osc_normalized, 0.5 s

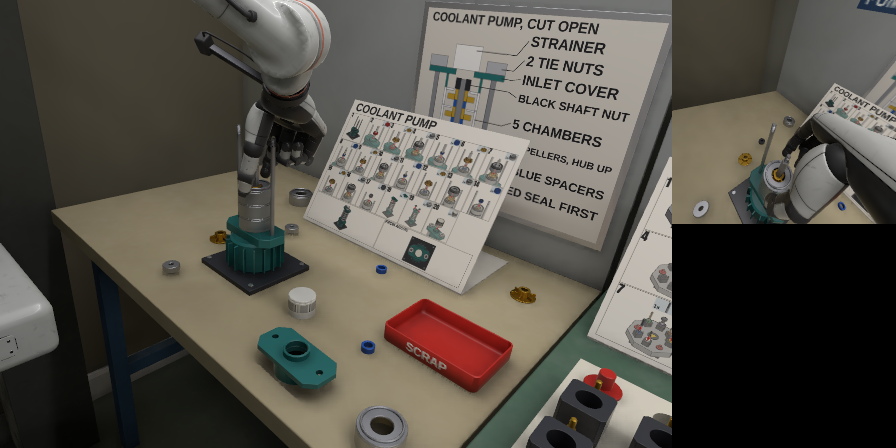R 533 -84 180, -14 27 -95, 87 49 1, 46, tips 21 20 177, 22 112 178, 9 62 105, -14 57 92, -31 56 83. Base. Camera 46 -711 457, 68 61 -41, 69 -72 7

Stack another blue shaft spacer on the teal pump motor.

[-0.004, -0.001, 0.420, 0.000, 0.000, 0.000, 0.32, 0.000, 0.000, 0.000, 0.000, 0.000, 0.000, 0.000, 0.000, 0.000, 0.000, 0.000, 0.000, -0.003, -0.007, 0.006, 0.000, 0.000, 0.000]
